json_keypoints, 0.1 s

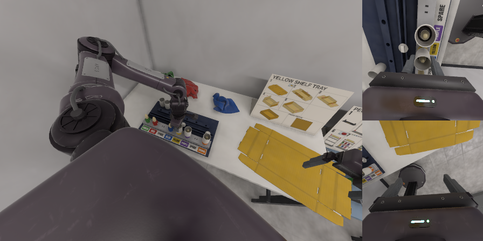R 452 -239 1140, 0 0 -100, 0 -100 0, 110. L 356 310 913, -1 0 -100, -93 -36 1, 40. Base. Head 44 57. Camera 106 49 1542, 39 38 -84, 69 -72 0
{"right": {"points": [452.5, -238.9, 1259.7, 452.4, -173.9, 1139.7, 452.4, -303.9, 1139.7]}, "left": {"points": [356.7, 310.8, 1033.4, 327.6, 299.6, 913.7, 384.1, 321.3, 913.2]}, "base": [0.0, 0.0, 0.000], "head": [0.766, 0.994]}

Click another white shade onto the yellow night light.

{"right": {"points": [452.1, -239.3, 1259.8, 451.8, -174.3, 1139.9, 451.8, -304.3, 1139.8]}, "left": {"points": [355.9, 309.8, 1025.1, 345.6, 305.7, 905.1, 365.2, 313.3, 905.0]}, "base": [0.0, 0.1, 0.000], "head": [0.764, 0.994]}
